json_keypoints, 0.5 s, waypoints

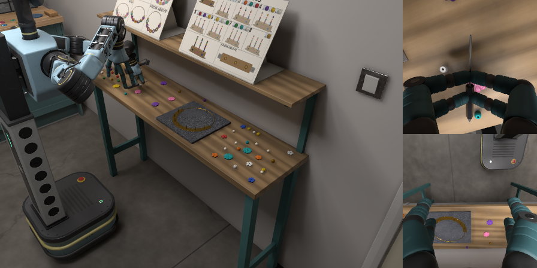R 251 -351 1071, 0 1 -100, 0 100 1, 112, tips 19 -66 131, 19 66 131, -19 66 131, -19 -66 131. L 515 -57 833, 21 -6 -98, -34 -94 -2, 0, tips 19 6 107, 19 -6 107, -19 -9 109, -19 9 109. Base. Camera -363 -1512 1706, 55 60 -58, 74 -67 1
{"right": {"points": [251.2, -351.8, 1191.0, 250.6, -416.9, 1070.6, 251.0, -285.2, 1071.5], "thumb": [18.5, -65.9, 131.1], "index": [18.6, 65.7, 131.2], "middle": [-18.6, 65.7, 131.2], "ring": [-18.6, -65.7, 131.2]}, "left": {"points": [490.3, -50.0, 950.3, 511.9, -66.2, 833.0, 518.8, -47.4, 833.4], "thumb": [18.6, 5.8, 107.4], "index": [18.6, -5.9, 107.5], "middle": [-18.6, -9.0, 109.4], "ring": [-18.6, 9.1, 109.4]}, "base": [0.0, 0.0, 0.000]}

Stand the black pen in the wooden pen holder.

{"right": {"points": [251.0, -351.4, 1191.3, 250.4, -416.6, 1071.0, 250.8, -284.9, 1071.7]}, "left": {"points": [436.0, 156.2, 992.6, 501.1, 108.1, 903.4, 512.0, 124.9, 904.6], "thumb": [18.7, 3.2, 105.8], "index": [18.6, -1.4, 104.6], "middle": [-18.6, -2.0, 104.4], "ring": [-18.6, 1.4, 104.3]}, "base": [0.0, -0.1, 0.000]}
